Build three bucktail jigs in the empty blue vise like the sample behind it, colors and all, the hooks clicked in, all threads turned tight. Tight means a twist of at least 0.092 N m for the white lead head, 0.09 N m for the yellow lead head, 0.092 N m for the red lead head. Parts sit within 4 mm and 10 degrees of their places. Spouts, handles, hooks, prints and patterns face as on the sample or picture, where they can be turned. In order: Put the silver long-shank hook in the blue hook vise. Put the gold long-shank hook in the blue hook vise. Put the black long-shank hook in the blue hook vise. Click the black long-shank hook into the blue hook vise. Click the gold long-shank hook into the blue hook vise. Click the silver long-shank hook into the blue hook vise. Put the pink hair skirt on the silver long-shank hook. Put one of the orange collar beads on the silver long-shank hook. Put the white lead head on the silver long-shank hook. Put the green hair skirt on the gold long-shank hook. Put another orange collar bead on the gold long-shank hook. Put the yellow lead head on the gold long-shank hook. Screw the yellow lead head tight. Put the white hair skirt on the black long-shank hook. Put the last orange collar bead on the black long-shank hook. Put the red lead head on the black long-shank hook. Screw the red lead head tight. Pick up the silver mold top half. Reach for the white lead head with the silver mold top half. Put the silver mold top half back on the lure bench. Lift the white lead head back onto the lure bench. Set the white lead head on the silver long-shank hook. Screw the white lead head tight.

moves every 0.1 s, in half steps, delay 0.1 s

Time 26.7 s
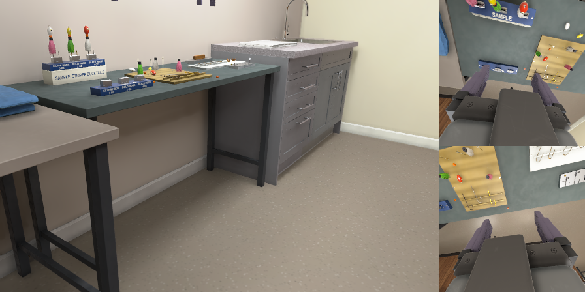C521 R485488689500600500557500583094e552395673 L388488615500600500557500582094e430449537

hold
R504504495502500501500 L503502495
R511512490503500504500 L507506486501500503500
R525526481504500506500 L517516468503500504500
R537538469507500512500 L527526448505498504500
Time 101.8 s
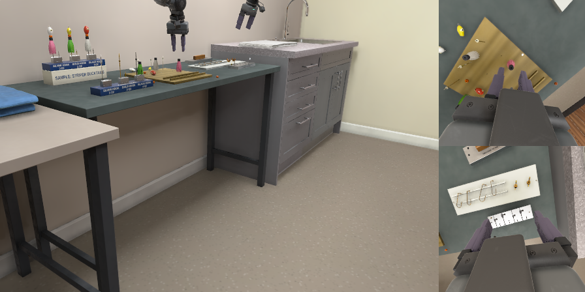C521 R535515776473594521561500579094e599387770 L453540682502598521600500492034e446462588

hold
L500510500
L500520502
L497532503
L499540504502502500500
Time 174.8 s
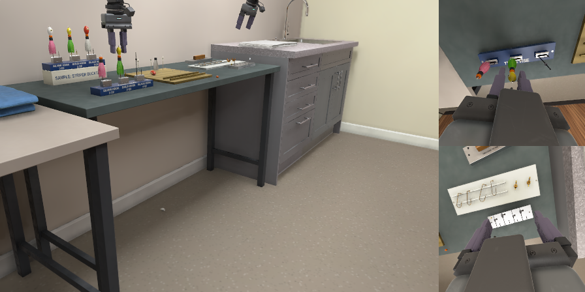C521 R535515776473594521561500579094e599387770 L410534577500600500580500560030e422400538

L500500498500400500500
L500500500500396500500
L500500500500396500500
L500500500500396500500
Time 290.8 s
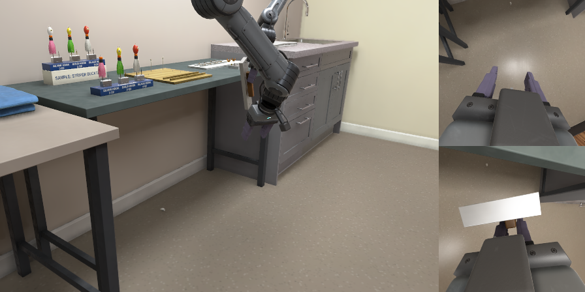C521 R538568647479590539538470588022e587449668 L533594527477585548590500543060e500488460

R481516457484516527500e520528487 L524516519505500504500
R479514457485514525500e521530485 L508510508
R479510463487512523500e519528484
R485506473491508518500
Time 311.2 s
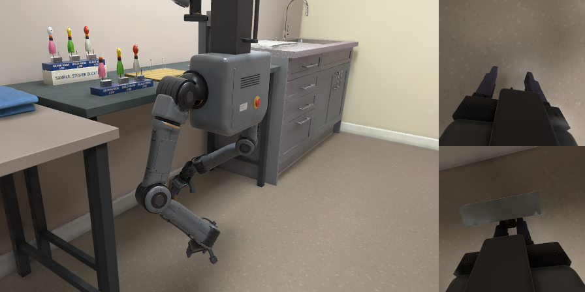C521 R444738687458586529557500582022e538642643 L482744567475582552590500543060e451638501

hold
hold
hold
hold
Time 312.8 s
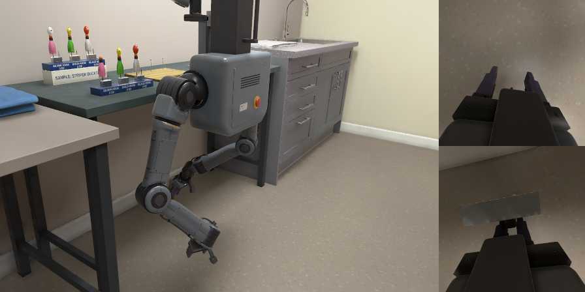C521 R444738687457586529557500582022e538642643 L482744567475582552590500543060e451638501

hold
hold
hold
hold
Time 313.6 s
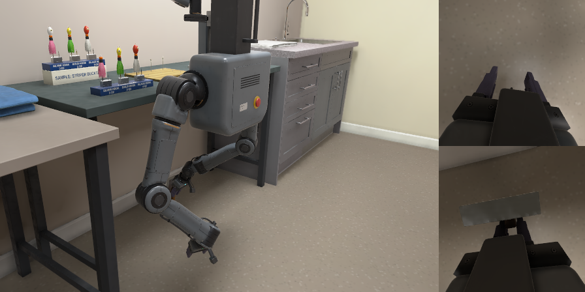C521 R444738687457586529557500582022e538642643 L482744567475582552590500543060e451638501

R499462502e522502502
R499456504
R488462522503500505500
R477474539504500507500
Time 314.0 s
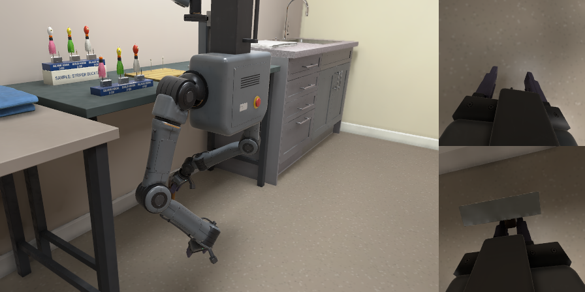C521 R444731687458586529556500583022e542642644 L482744567475582552590500543060e451638501

R466484549506500508500
R464492548506500508500
R464500542508500510500
R468506535508500510500
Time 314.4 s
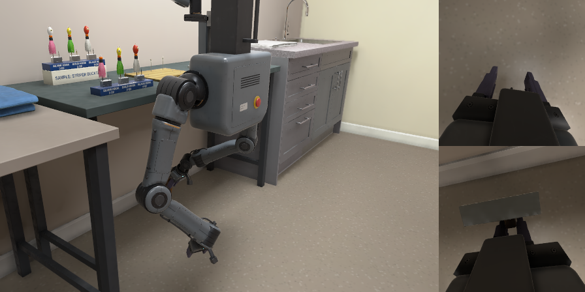C521 R438729696454583531556500583022e537641648 L482744567475582552590500543060e451638501

R475506524506500508500
R481502516504500507500
R490498508
hold
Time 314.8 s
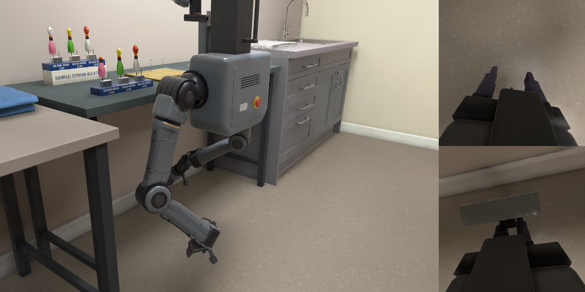C521 R432731702449579534556500583022e530640650 L482744567475582552590500543060e451638501

hold
hold
R499496502
hold
hold
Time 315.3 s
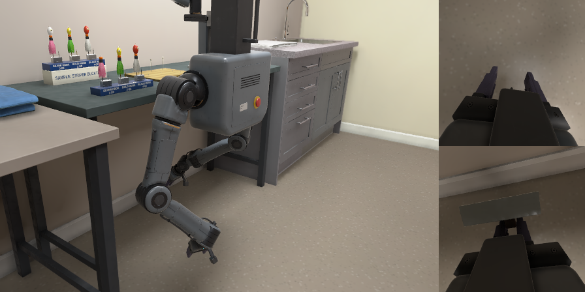C521 R432731702449579534556500583022e529639650 L482744567475582552590500543060e451638501

hold
R498496499501504502500
R499498498501510502500
R498500491502516501500
R498500485500524500500
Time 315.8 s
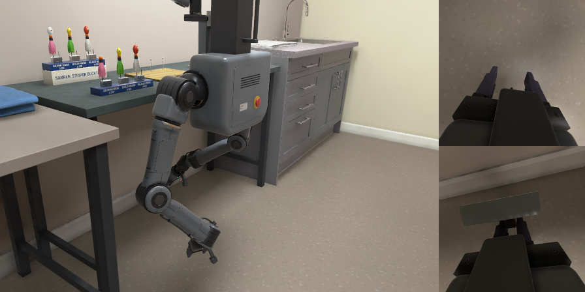C521 R432731702451579536559500580022e528640649 L482744567475582552590500543060e451638501

R495500480499530502500
R497502481499530502500
R498504483500526500500
R501506488500522500500
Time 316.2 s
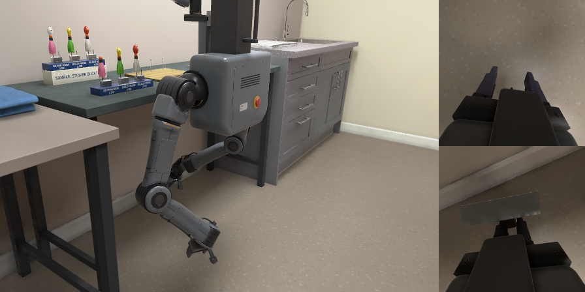C521 R432732698460580545575500566022e523641642 L482744567475582552590500543060e451638501

R502510494499512502500
R503518497
R507522498502500501500
R507518496
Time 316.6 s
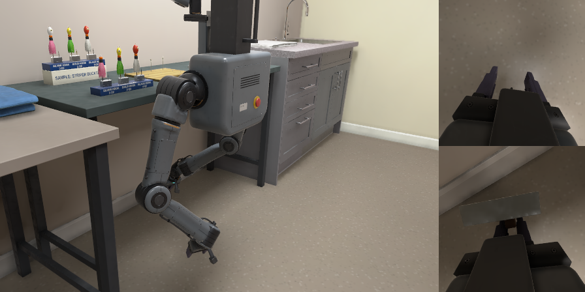C521 R432736696465581548581501558022e519640640 L482744567475582552590500543060e451638501

R505506495500500500500
R505498495
R505494495500500500500
R507496496
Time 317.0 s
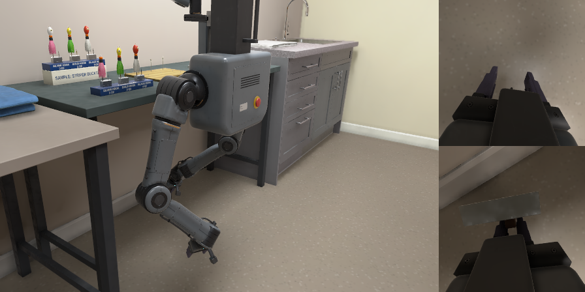C521 R434739695466582547581501558022e518640639 L482744567475582552590500543060e451638501

R507494496
R507496496500500500500
R505494495
R505494495502500501500
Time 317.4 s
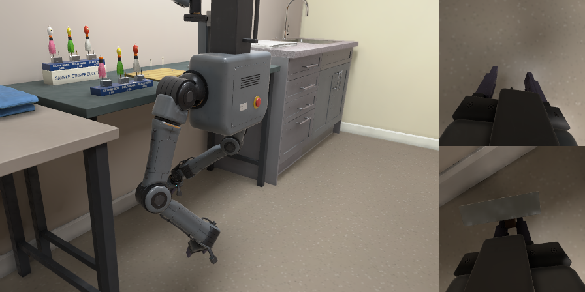C521 R436739693467583546581500558022e520641639 L482744567475582552590500543060e451638501

R505494495
R505494495500500500500
hold
hold
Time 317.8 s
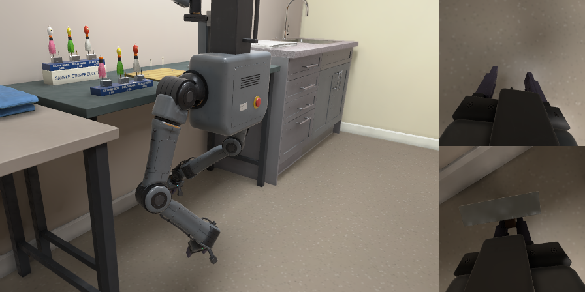C521 R437739692468583545581500558022e522641638 L482744567475582552590500543060e451638501

hold
hold
hold
hold
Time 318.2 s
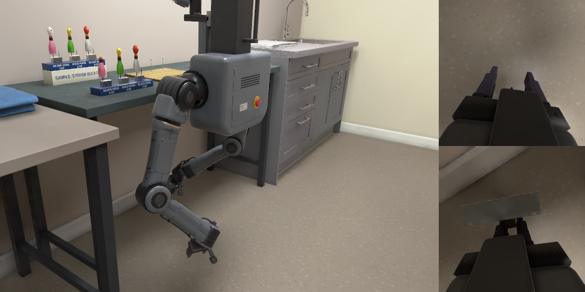C521 R438739692468583545581500558022e523641638 L482744567475582552590500543060e451638501

hold
hold
hold
R502496501502500501500
R505494497
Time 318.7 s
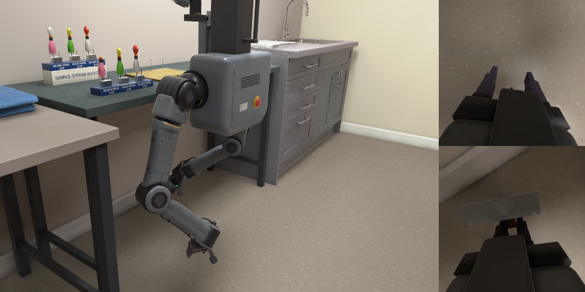C521 R438739692468583545581500558022e523641638 L482744567475582552590500543060e451638501

R507494496500500500500
R509496496
R509496496
R507494498502500501500
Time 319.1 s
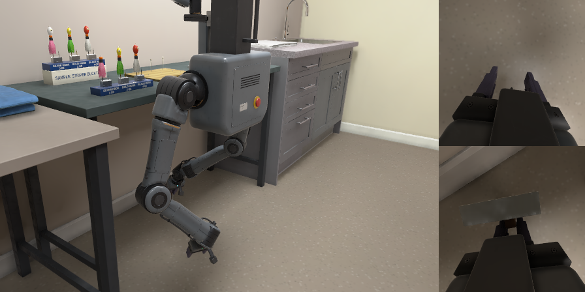C521 R439739691468584544581500558022e524642637 L482744567475582552590500543060e451638501

R505494497500500500500
R507494498
R507494498500500500500
R509496498
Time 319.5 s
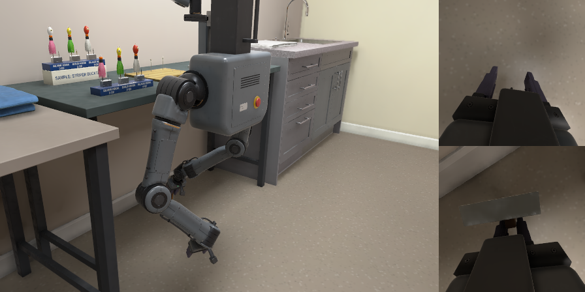C521 R441738690469585543581500558022e527642636 L482744567475582552590500543060e451638501

R504496499
hold
hold
hold
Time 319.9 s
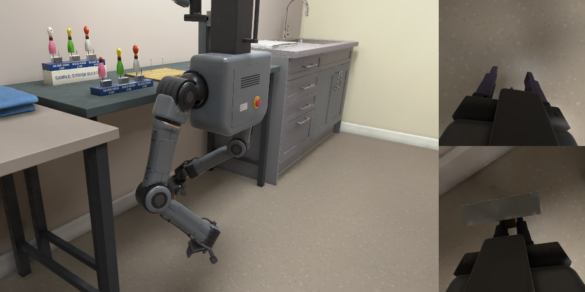C521 R442739689470585543581500558022e528642636 L482744567475582552590500543060e451638501

hold
hold
hold
hold
